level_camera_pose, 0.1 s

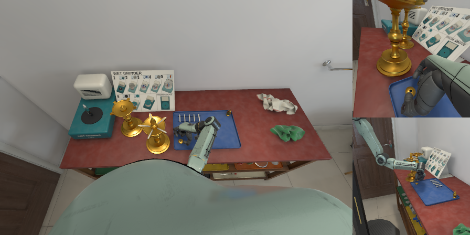R 27 902 418, -29 91 -31, -72 0 69, 28, tips 22 24 129, 22 89 130, 8 52 90, -13 49 80. Base. Head -23 57. Camera 939, 0 84 55, 100 0 0
R507726354471591469428500569028t500500500i500500500m500500500r500500500 B500500500 E500500

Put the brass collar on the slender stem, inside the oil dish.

R507728354471591470429500570028m500500499
